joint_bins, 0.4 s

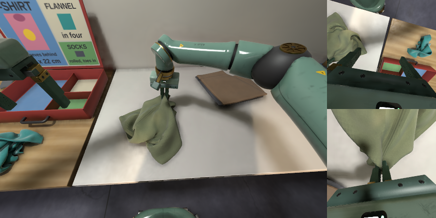R joints 108 10 -99 72 -117 99 -139, 597 -29 75, 4 0 -100, 18 98 1, 6. L joints 144 63 -99 124 164 -127 107, 397 270 262, 0 0 -100, 0 100 0, 110. Torso joints 201. Base. Head -3 50. Camera 207 -4 449, 64 -3 -76, -5 -100 0

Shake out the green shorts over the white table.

158 135 134 152 128 141 146 16 128 128 128 128 128 128 128 255 128 128 128 128 128 128
